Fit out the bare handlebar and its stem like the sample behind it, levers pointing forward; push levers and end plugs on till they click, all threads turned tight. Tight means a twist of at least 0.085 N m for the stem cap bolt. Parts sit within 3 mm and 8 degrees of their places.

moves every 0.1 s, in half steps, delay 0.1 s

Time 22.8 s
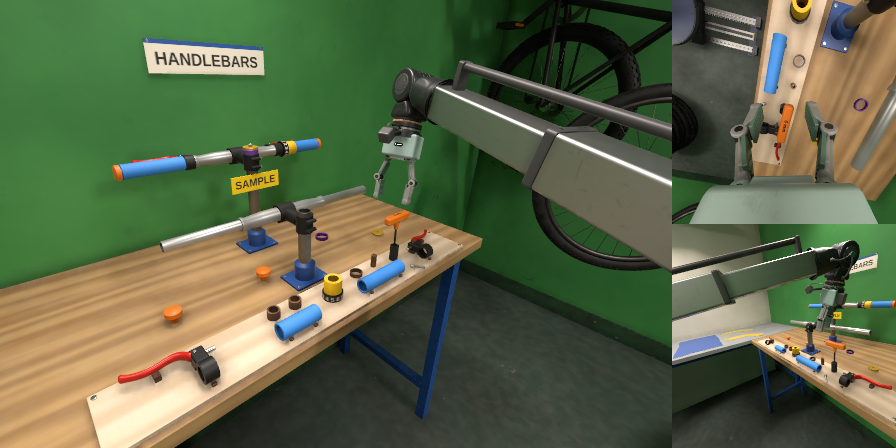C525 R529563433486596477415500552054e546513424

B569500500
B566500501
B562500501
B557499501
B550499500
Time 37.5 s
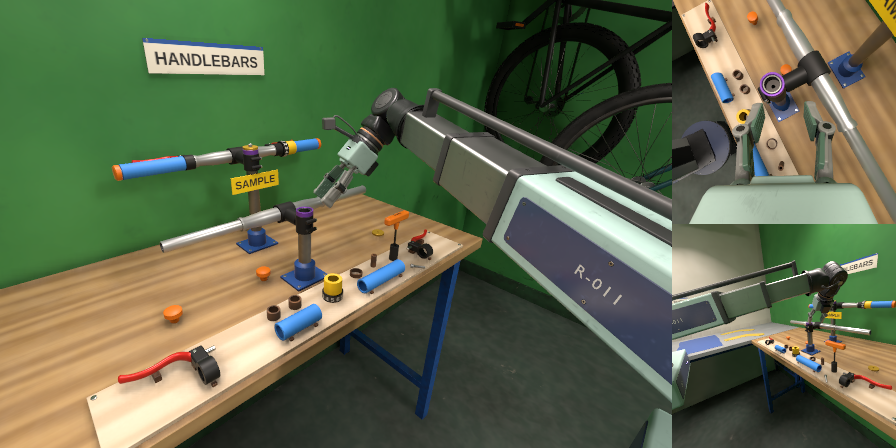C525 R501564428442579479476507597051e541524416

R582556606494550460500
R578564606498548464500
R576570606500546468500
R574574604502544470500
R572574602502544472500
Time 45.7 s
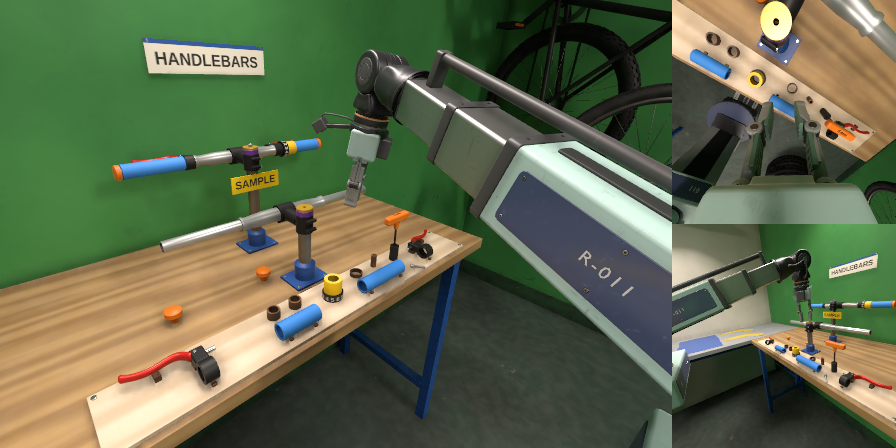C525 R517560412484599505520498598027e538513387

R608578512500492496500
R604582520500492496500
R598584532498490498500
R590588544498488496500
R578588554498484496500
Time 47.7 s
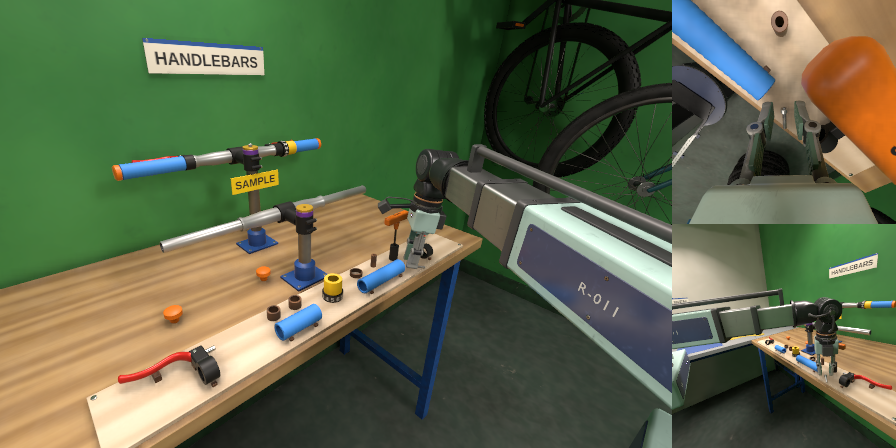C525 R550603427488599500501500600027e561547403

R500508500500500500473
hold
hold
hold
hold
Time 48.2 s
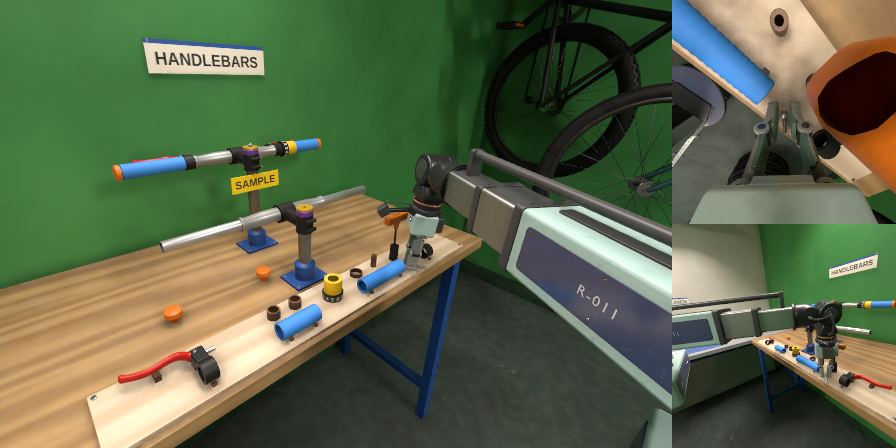C525 R550604427488599500501500600009e561548403

hold
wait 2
R502484498500500502500
R502464492500500506500
R502440474500500518500
R498422454500500532500
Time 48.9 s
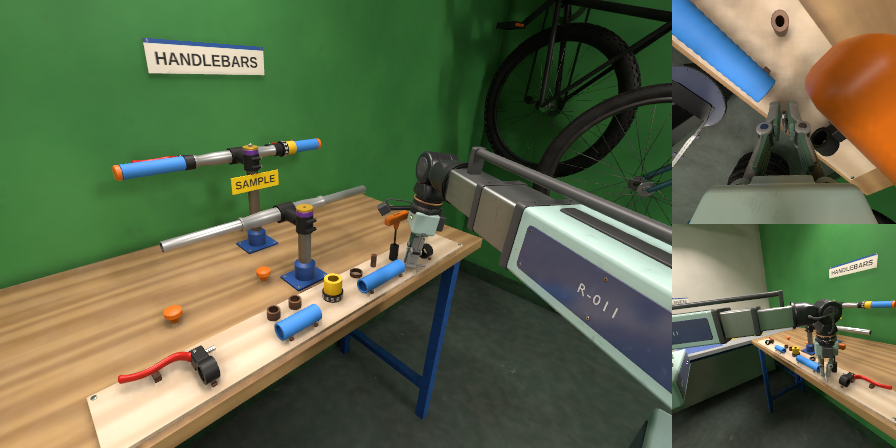C525 R550601427486599500501500600009e563544402

R496408436500500546500
R494398426500500554500
R486394422500500560500
R474394424500500562500
R450402432500500562500
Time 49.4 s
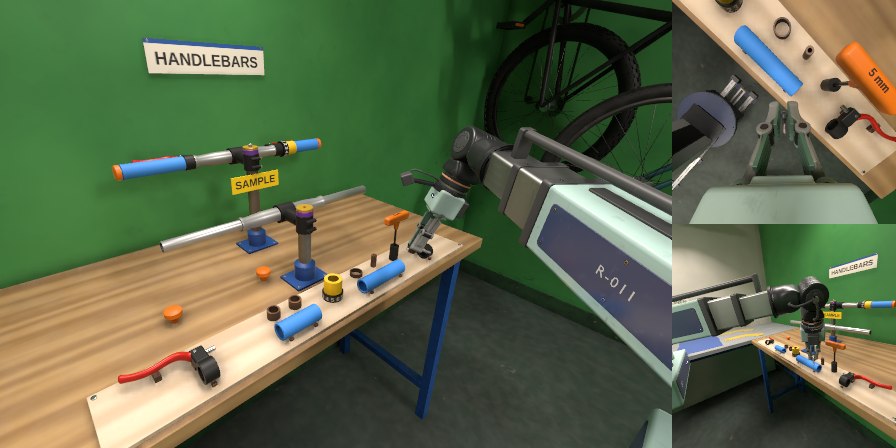C525 R549584415459591501501500600009e575535390

R424412442500498560500
R400428458500498556500
R382442472500500552500
R374450490500500552500
R372456504500500554500
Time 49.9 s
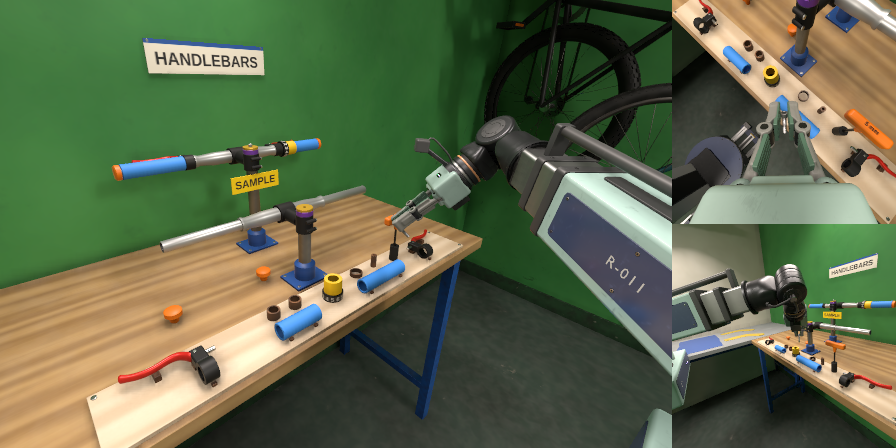C525 R531566404424565501501500600009e575533378

R374456520500500560500
R376458532500500564500
R378458544500500568500
R382460550500502568500
R392466550500502562500
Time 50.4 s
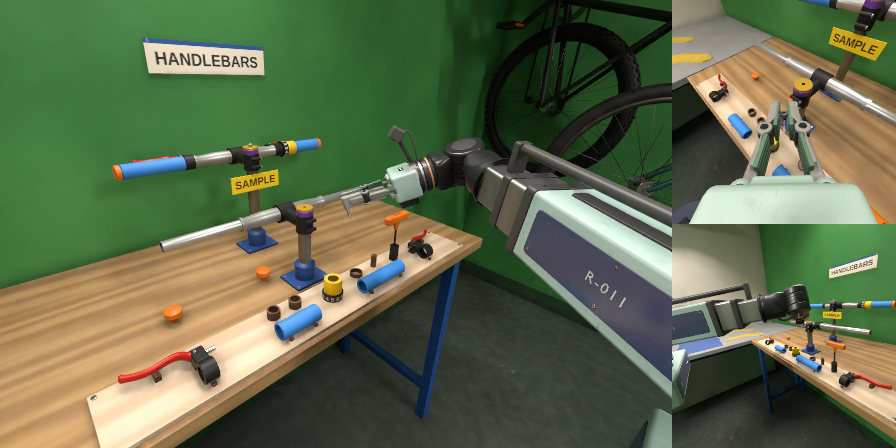C525 R505556408404527500500500600009e563544385

R408476544500502554500
R436496530500500538500
R462514518
R484518508
hold
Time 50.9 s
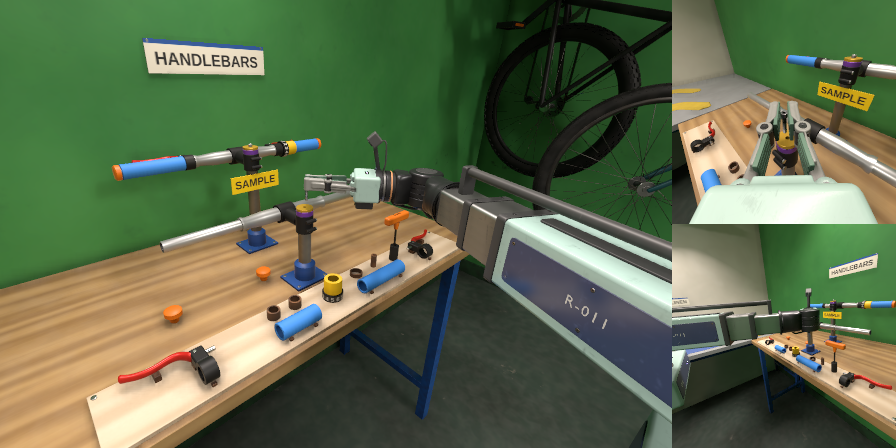C525 R490554416400497501501500600009e554555391

hold
hold
hold
R500502500
R500508500
R502512502
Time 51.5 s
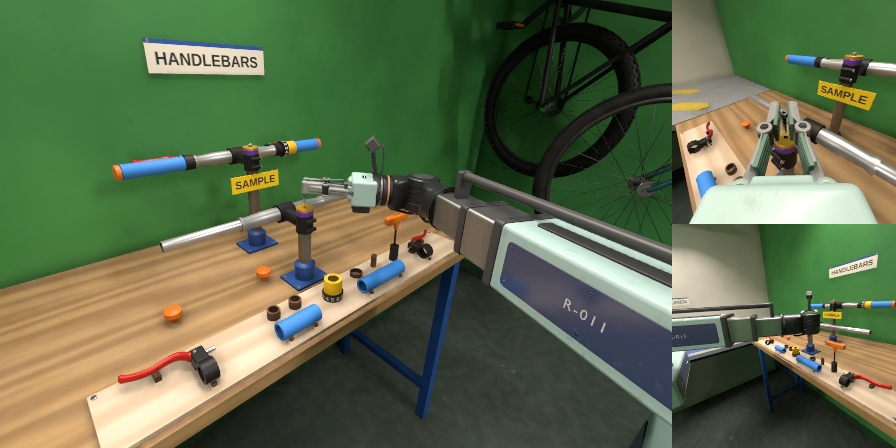C525 R490555416400497501501500600009e553556391

R502514502
R500514502
R500514500
R500514500
R500514500
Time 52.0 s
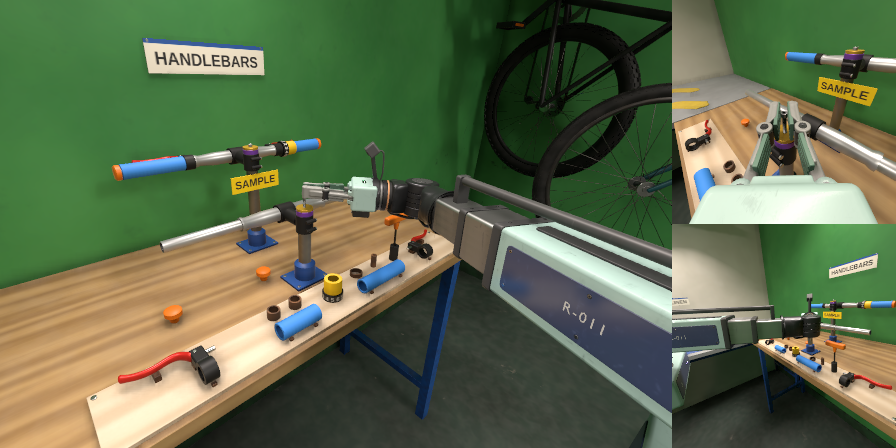C525 R490558416400497501501500600009e554558392

R500514500
R498514500
R500514500
R500514500
R500514500
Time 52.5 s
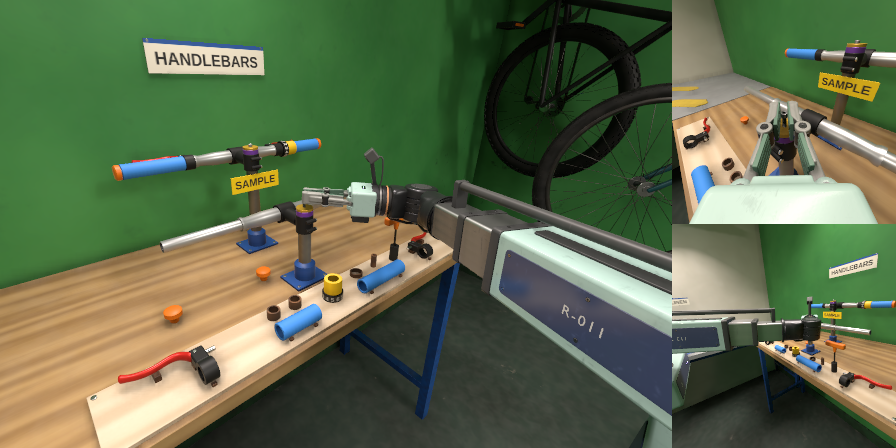C525 R490561416400497501501500600009e554561392

R500514500
R500514500
R500510500
hold
R498502500
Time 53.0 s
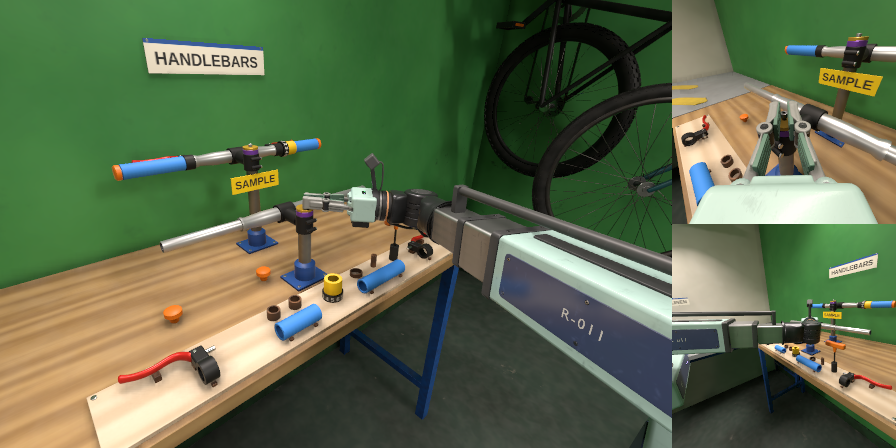C525 R490564416400497501501500600009e554563392

hold
hold
R498500500500500500514
hold
hold
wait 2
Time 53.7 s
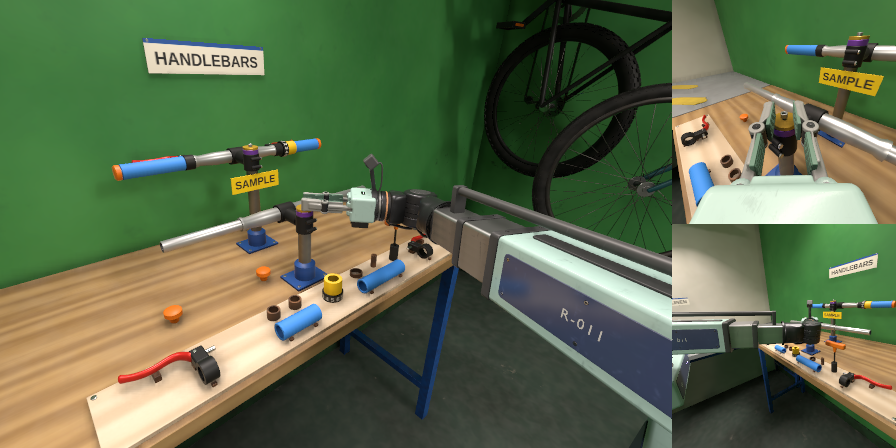C525 R489564416400497501501500600023e553563392

hold
R506500500
R524500500
R538498500506500498500
R542494500520500492500
R534488502538500484500
R522486500552498478500
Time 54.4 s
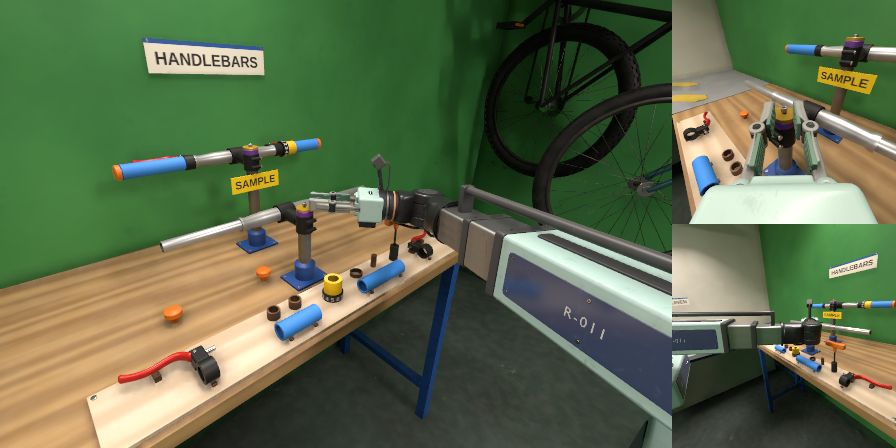C525 R495563416400499501501494600023e559560391

R514484502560496474500
R510484502564494472500
R510482502566490472500
R508482502566488472500
R508480502566486472500
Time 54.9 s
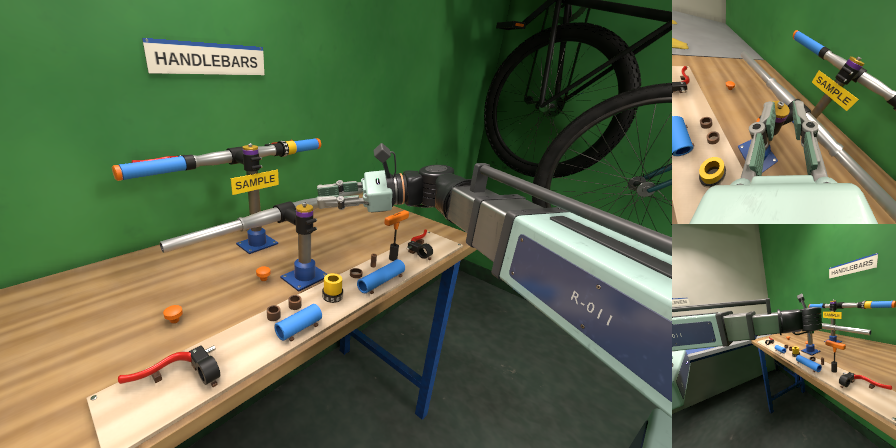C525 R498560416401516501494457590023e560551391

R508480502564482472500
R508480502564480472500
R508480502562478474500
R506482502562476474500
R504484500560472472500
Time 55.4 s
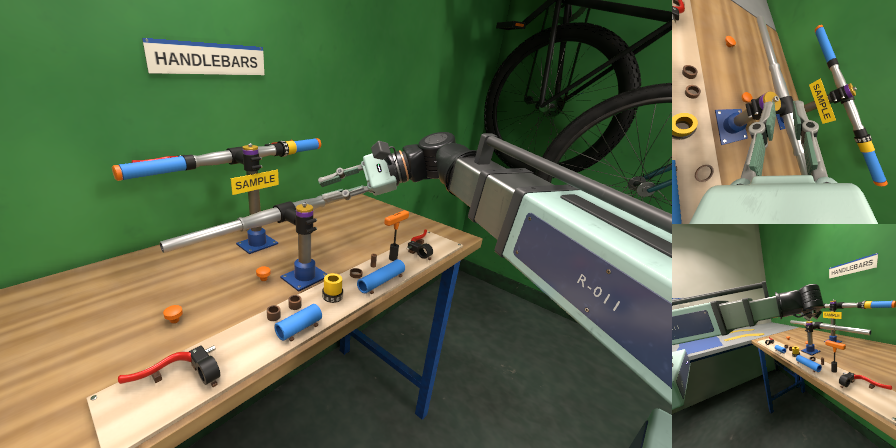C525 R500556417407537501469423556023e558536392

R502484502560470472500
R500486500558468472500
R498488500556466472500
R498490500554464472500
R496492500554462472500
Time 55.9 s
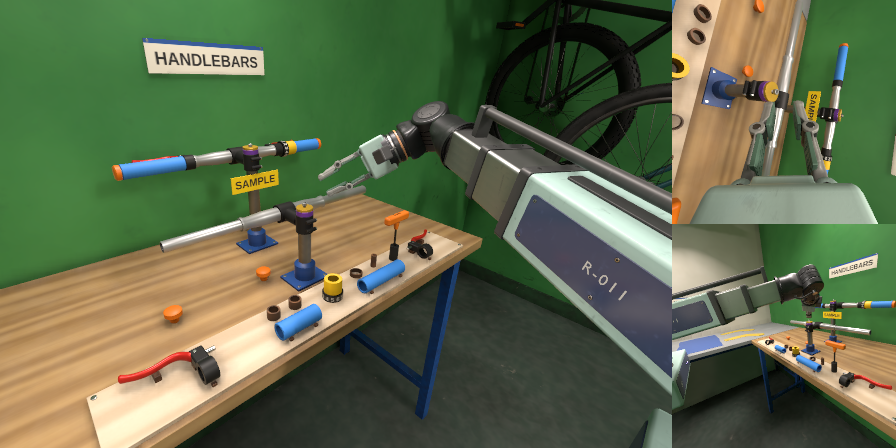C525 R500553417417555501445417512023e553525393

R496494500552458472500
R494494500550456472500
R494496500548454472500
R494496500548454474500
R492496500546452474500
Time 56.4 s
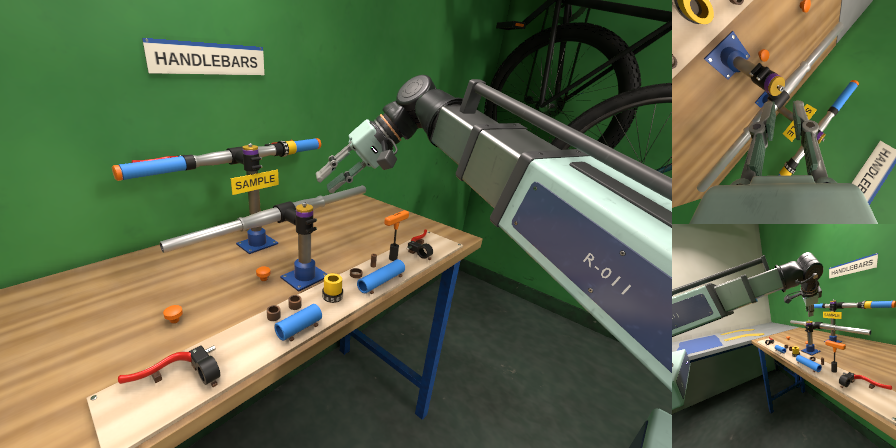C525 R499551417429571500434434465023e546517394

R492496500544450472500
R490496500540448472500
R492498498538446472500
R492498500536444472500
R492498498534442472500
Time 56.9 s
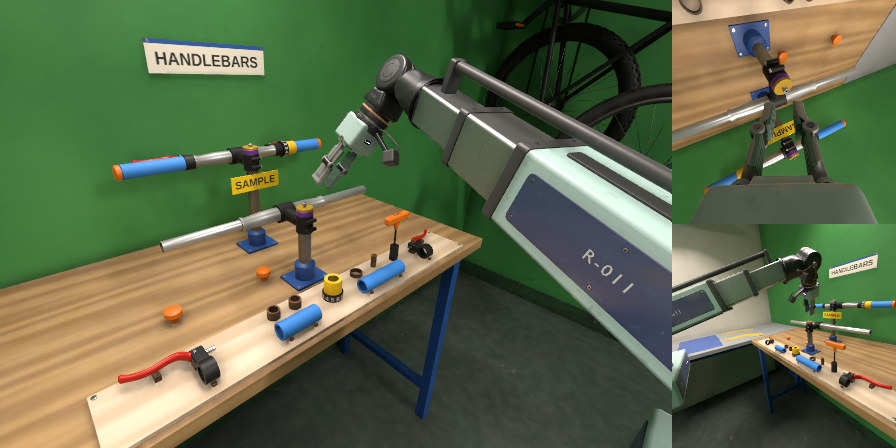C525 R497551417443582500442460429023e539511394

R492498500532442472500
R490500498530440472500
R488502500528440472500
R484504498526438472500
R482508498522438472500
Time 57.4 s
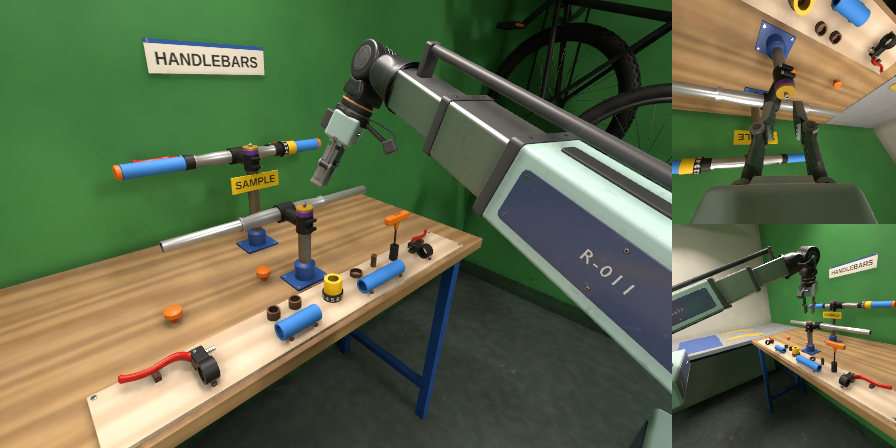C525 R495551416463593500477491403023e526506395

R480510498520436472500
R480514498516436472500
R478516498514434472500
R478518498512434472500
R478518498510436474500
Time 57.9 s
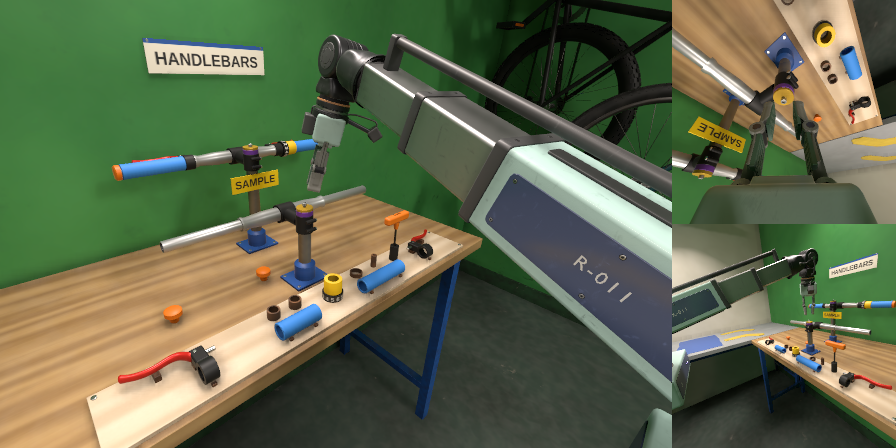C525 R491553416482598500522504403023e512505396

R480518500508442476500
R482514500504450480500
R488510500502462484500
R490506498500472488500
R494506498500482492500
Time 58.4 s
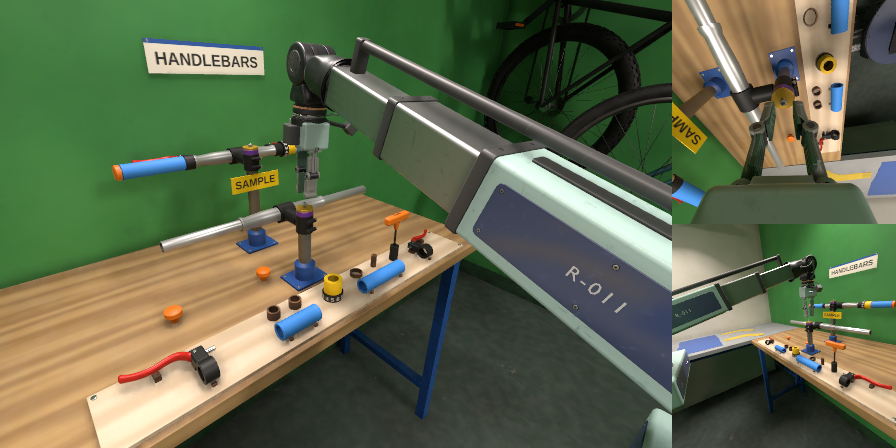C525 R488556416496600500555502416023e503506396

hold
R498502500500494498500
hold
R500500500
hold
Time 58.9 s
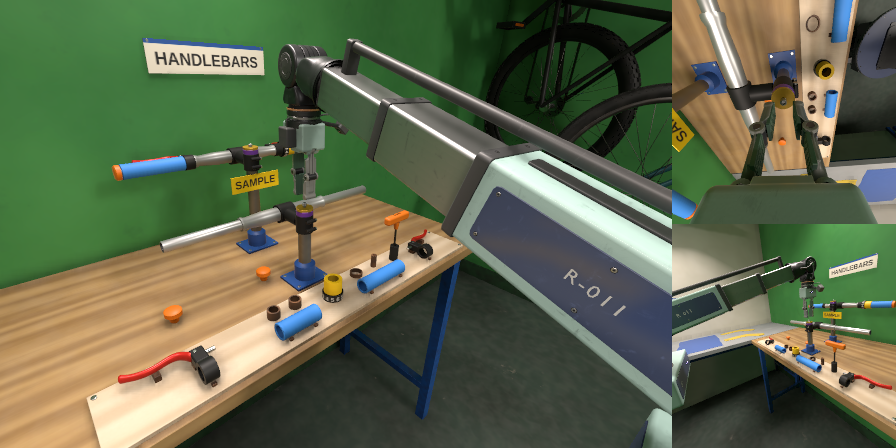C525 R487557416500600500562500422023e501507396

hold
R500510500
R500520500
R500528500
R500528502500500500477
hold
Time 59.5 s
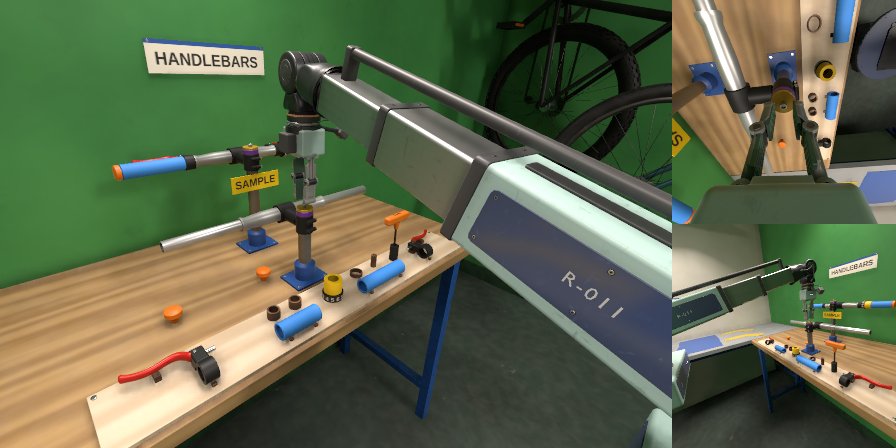C525 R487561416500600500562500422023e501510396

R500510500
hold
hold
hold
R500502500500506500500
R500502500500544500500
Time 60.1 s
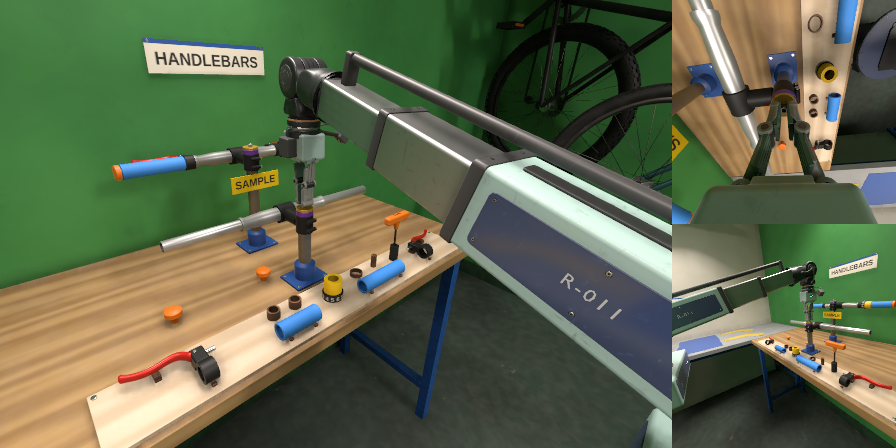C525 R487562416500600500562500421008e501511396

R500502500500588500500
R500502500500624500500
R500502500500640500500
R500502500500644500500
R500502500500646500500
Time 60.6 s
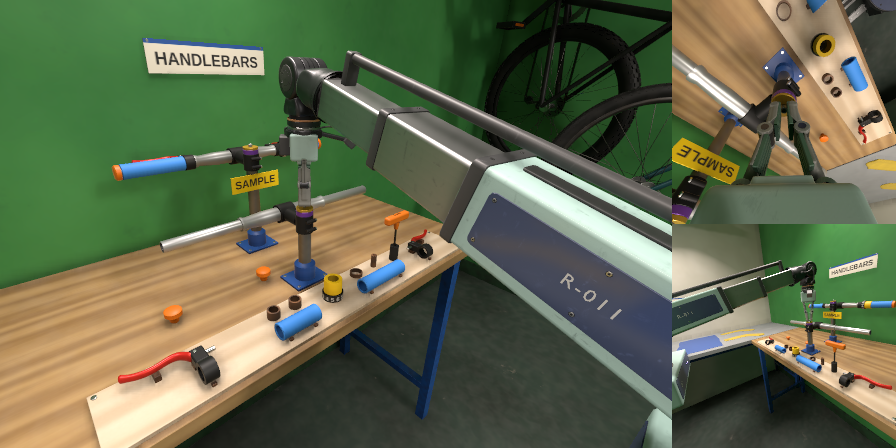C525 R487562416500600500488500401008e501511396

R500502500500644500500
R500502500500644500500
R500502500500644500500
R500502500500644500500
R500502500500646500500
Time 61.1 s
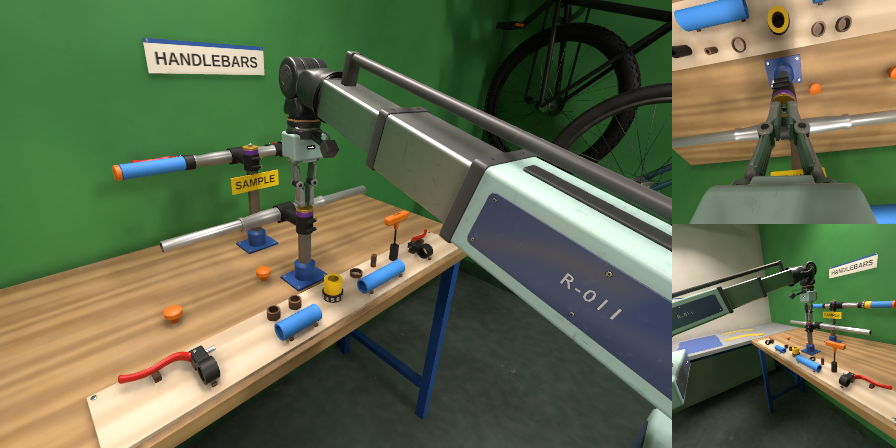C525 R487562416500600500409500459008e501511396

R500502500500646500500
R500502500500644500500
R500502500500644500500
R500502500500644500500
R500502500500644500500
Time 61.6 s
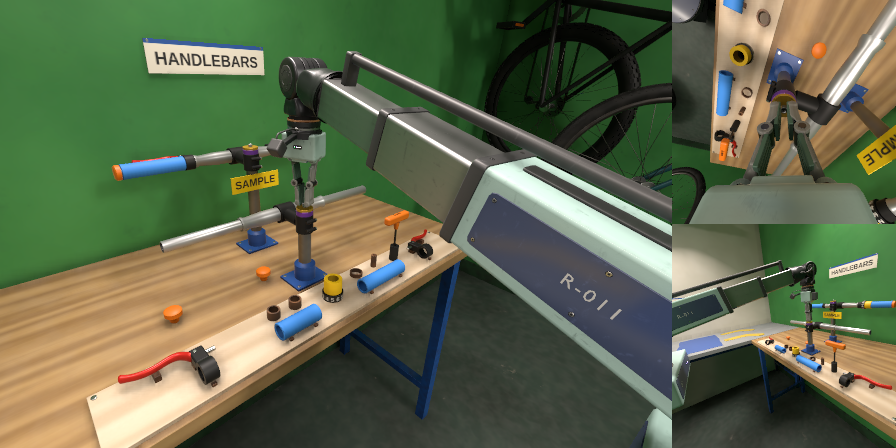C525 R487562416500600500417500557008e501511396

R500502500500644500500
R500502500500644500500
R500502500500646500500
R500502500500646500500
R500502500500646500500
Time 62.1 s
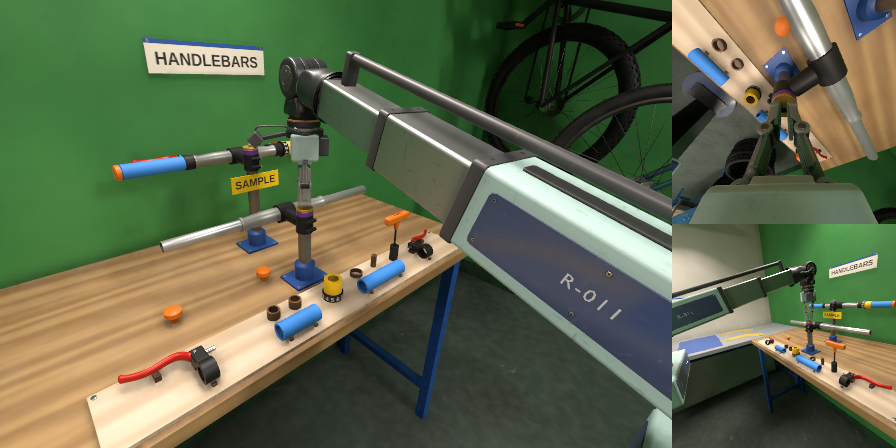C525 R487562416500600500506500600008e501511396

R500502500500636500510
R500502500500598500509
R500502500500554500500
hold
R500500500500498500500
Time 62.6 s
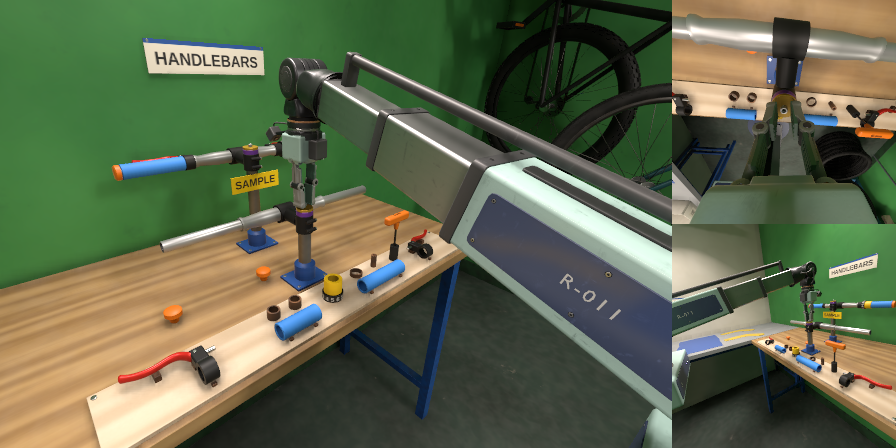C525 R487562416500600500564500577017e501511396

R500500500500452500500
R500500500500402500500
R500500500500364500500
R500500500500350500500
R500500500500346500500
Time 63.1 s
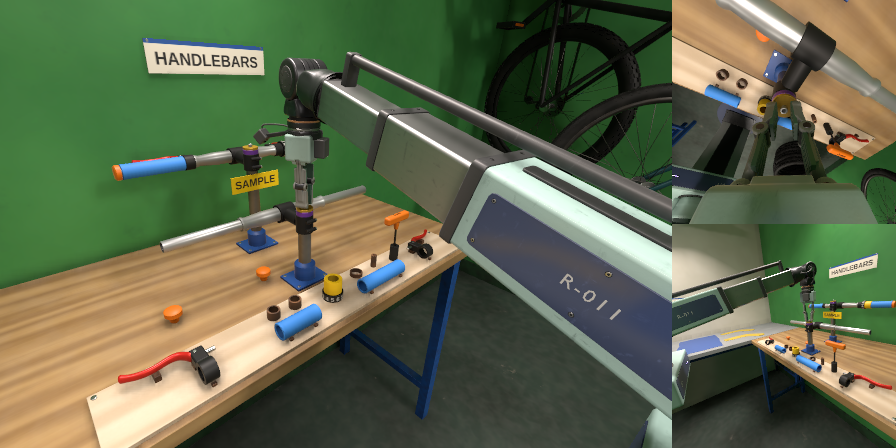C525 R487562416500600500517500599017e501511396

R500500500500344500500
R500500500500342500500
R500500500500342500500
R500500500500342500500
R500500500500344500500
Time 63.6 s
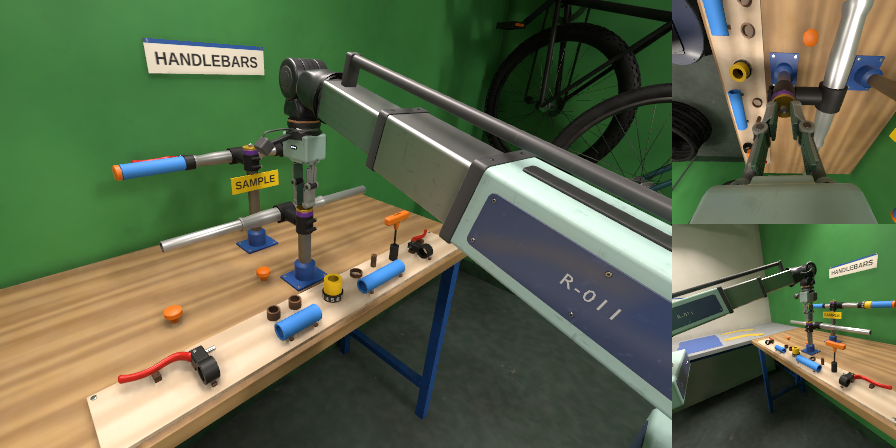C525 R487562416500600500413500550017e501511396

R500500500500344500500
R500500500500344500500
R500500500500342500500
R500500500500342500500
R500500500500342500500
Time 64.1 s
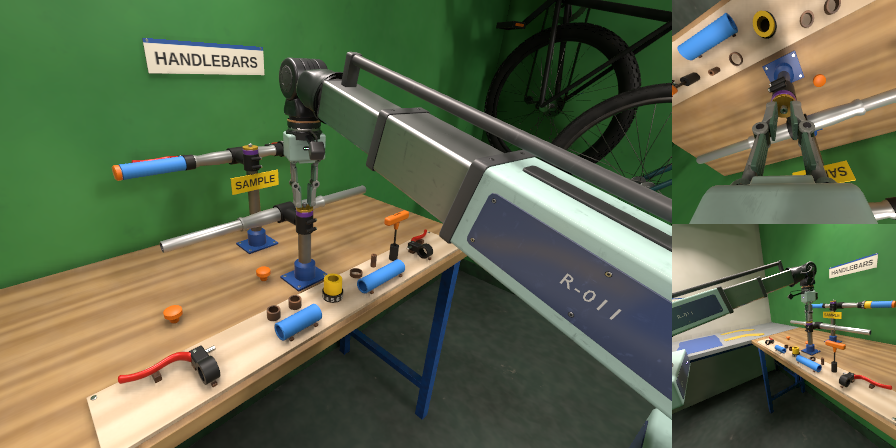C525 R487562416500600500417500444017e501511396

R500500500500344500500
R500500500500344500500
R500500500500344500500
R500500500502342500500
R500500500502342500500
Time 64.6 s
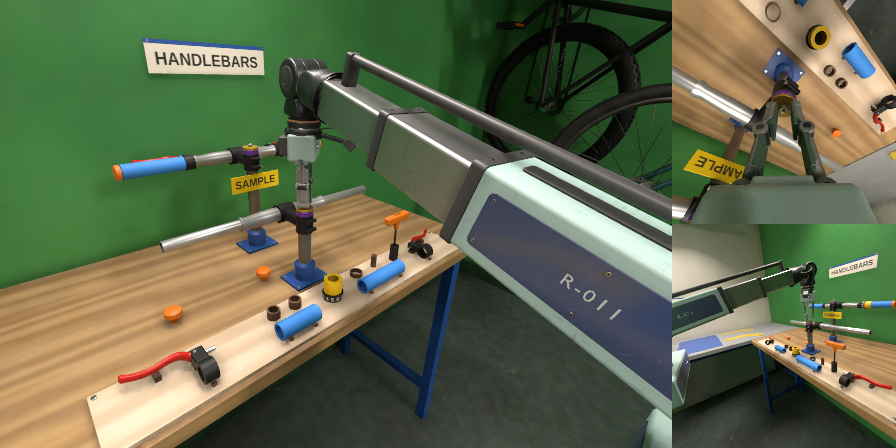C525 R487562416500600500513500401017e501511396

R500500500500342500500
R500500500500344500500
R500500500500344500500
R500500500500344500500
R500500500500342500500
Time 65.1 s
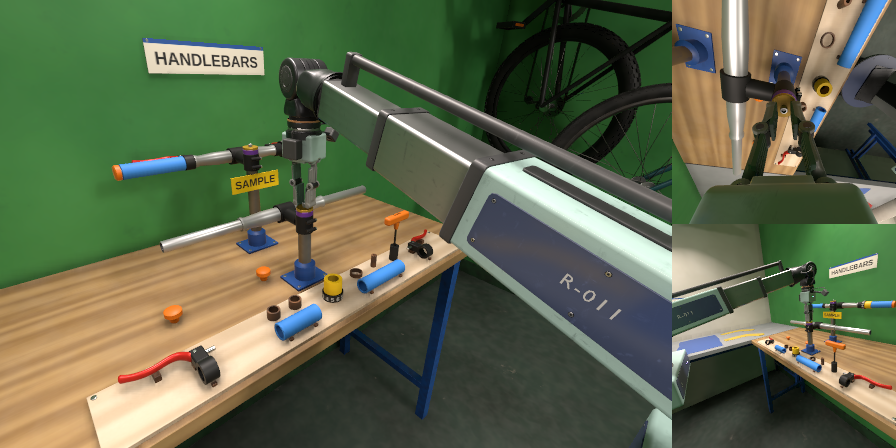C525 R487562416500600500595500468017e501511396

R500500500500350500483
R500500500500392500500
R500500500500440500500
hold
hold
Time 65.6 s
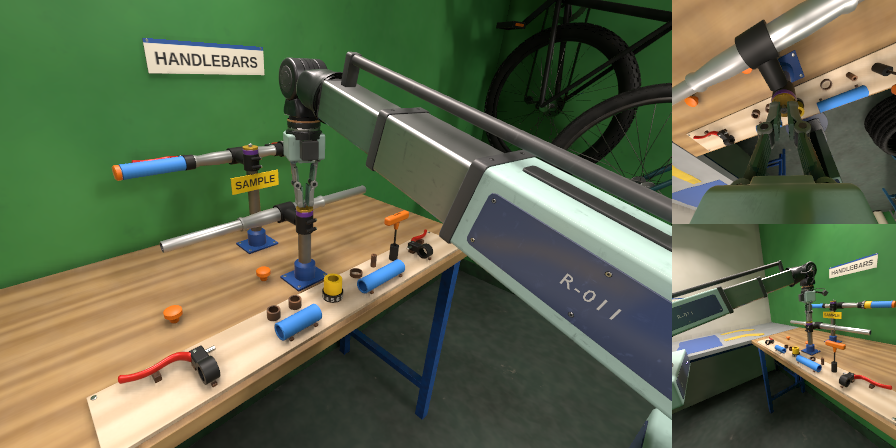C525 R487562416500600500593500536008e501511396

hold
hold
R500500500500550500500
R500500500500600500500
R500502500500640500500
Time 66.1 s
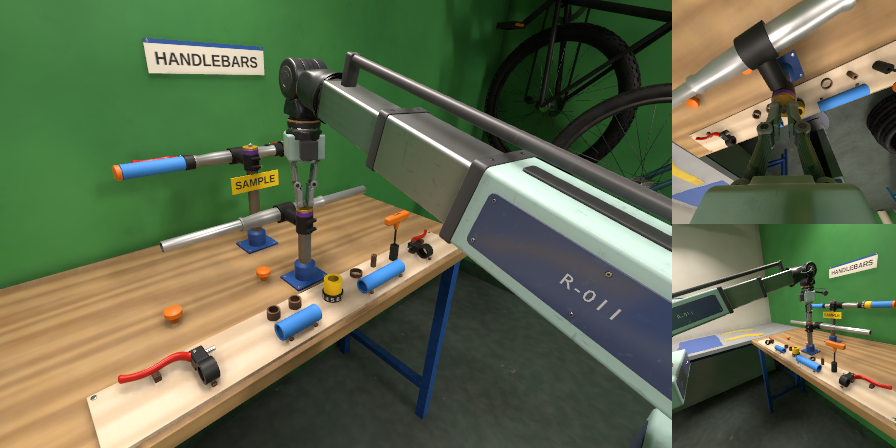C525 R487562416500600500597500526008e501511396

R500500500500652500500
R500500500500656500500
R500502500500656500500
R500502500500656500500
R500502500500656500500
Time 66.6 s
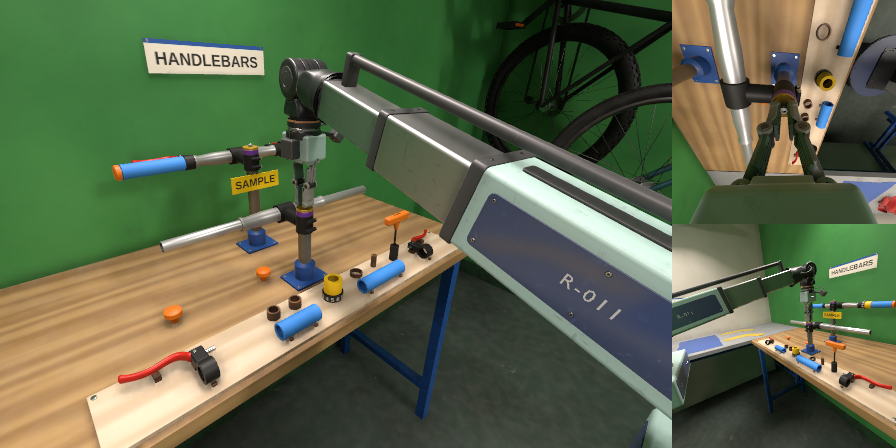C525 R487562416500600500560500420008e501511396

R500502500500658500500
R500502500500658500500
R500502500500658500500
R500500500500656500500
R500502500500656500500
